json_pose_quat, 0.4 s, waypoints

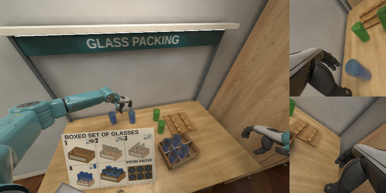R 466 -372 228, 0 0 -100, 98 17 0, 58, tips 15 10 124, 22 84 126, 4 83 125. L 570 304 149, 4 7 -100, -91 41 0, 64, tips 15 -7 125, 22 -87 126, 4 -86 125. Base. Camera 108 25 685, 75 22 -62, 28 -96 0
{"right": {"position": [0.466, -0.372, 0.228], "rotation": [0.001, -0.642, -0.766, -0.001], "gripper": 0.058, "thumb": [0.015, 0.010, 0.124], "index": [0.022, 0.084, 0.126], "middle": [0.004, 0.083, 0.125]}, "left": {"position": [0.570, 0.304, 0.149], "rotation": [0.036, -0.544, 0.838, 0.021], "gripper": 0.064, "thumb": [0.015, -0.007, 0.125], "index": [0.022, -0.087, 0.126], "middle": [0.004, -0.086, 0.125]}, "base": [0.000, 0.000, 0.000]}

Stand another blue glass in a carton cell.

{"right": {"position": [0.466, -0.373, 0.228]}, "left": {"position": [0.537, 0.401, 0.138], "rotation": [0.005, -0.536, 0.845, 0.000], "gripper": 0.065}}
